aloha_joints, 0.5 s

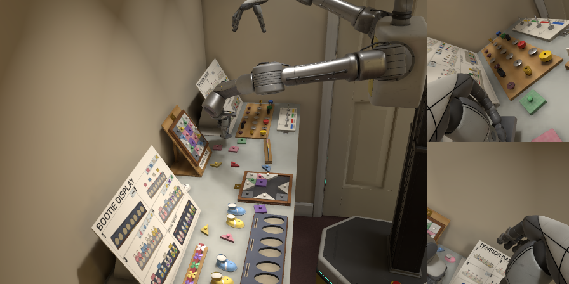R joints 103 43 -55 89 -109 98 -116, 624 -12 519, 5 0 -100, 100 0 5, 104, tips 9 -10 133, 25 112 135, 7 113 135, -11 113 131. L joints 80 34 -95 64 137 -41 -67, 721 75 59, 1 -5 -100, -7 100 -5, 1, tips 18 -38 122, 19 -63 124, 7 -47 73, -11 -44 65. Torso joints 769. Camera 195 1583 880, 32 -82 -47, -94 -33 -6
[1.390, 0.601, -1.660, 1.122, 2.386, -0.716, -1.168, 0.00, 0.018, -0.038, 0.122, 0.019, -0.063, 0.124, 0.007, -0.047, 0.073, -0.011, -0.044, 0.065, 1.797, 0.748, -0.967, 1.546, -1.908, 1.712, -2.030, 1.00, 0.009, -0.010, 0.133, 0.025, 0.112, 0.135, 0.007, 0.113, 0.135, -0.011, 0.113, 0.131, 0.769]

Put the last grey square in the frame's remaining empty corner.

[1.532, 0.941, -2.003, 1.707, 2.389, -0.247, -0.938, 0.00, 0.018, -0.039, 0.121, 0.019, -0.061, 0.123, 0.007, -0.047, 0.075, -0.011, -0.044, 0.066, 1.793, 0.747, -0.965, 1.546, -1.911, 1.713, -2.031, 1.00, 0.009, -0.010, 0.133, 0.025, 0.112, 0.135, 0.007, 0.113, 0.135, -0.011, 0.113, 0.131, 0.770]
